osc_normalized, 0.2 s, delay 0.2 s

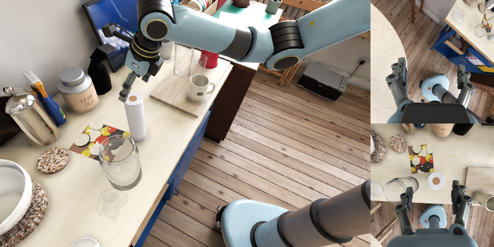R 572 -477 1083, 25 -22 -94, -64 -77 1, 85. L 487 255 1065, 44 -40 -80, -27 -91 31, 104. Camera 603 -40 1482, -27 -55 -79, -94 32 10

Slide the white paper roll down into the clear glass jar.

[-0.005, -0.008, -0.020, 0.000, 0.000, 0.000, -1.00, 0.000, 0.000, 0.000, 0.000, 0.000, 0.000, -1.00]
